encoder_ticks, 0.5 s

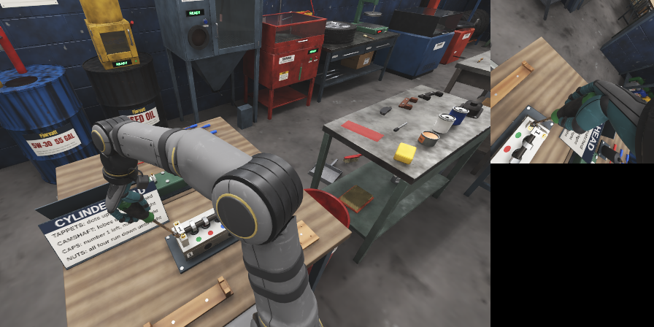R joints 14 17 36 89 1 70 -64, 451 132 289, 0 -42 -91, 11 90 -41, 22, tips 13 21 104, 21 56 105, 6 56 106. Torso joints 593. Base. Camera 11 113 754, 64 -41 -65, -54 -84 0
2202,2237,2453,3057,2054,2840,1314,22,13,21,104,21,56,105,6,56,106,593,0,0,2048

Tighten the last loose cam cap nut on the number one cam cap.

2214,2226,2450,3102,2054,2793,1291,7,17,50,93,18,41,100,5,40,99,593,0,0,2048
